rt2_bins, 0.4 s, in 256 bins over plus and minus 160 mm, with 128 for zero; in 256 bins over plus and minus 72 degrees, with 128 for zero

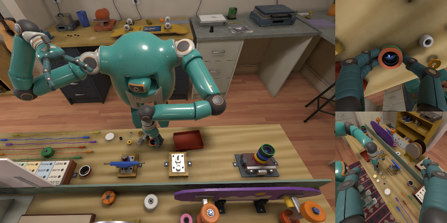R 278 -239 1214, 61 59 -53, 74 -67 10, 126, tips 0 -75 146, 12 74 147, -12 74 147. L 360 18 821, -1 1 -100, -64 -77 0, 43, tips 0 30 145, 12 -30 146, -12 -30 146. Base. Camera 808 72 1543, -67 5 -74, 12 99 -4

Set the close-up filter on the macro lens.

0 128 128 128 128 128 128 0 128 128 128 128 128 128 128 128 128 144 171 168 128 128 128 198 128 128 128 128 128 128 128 128 128 128 128 128
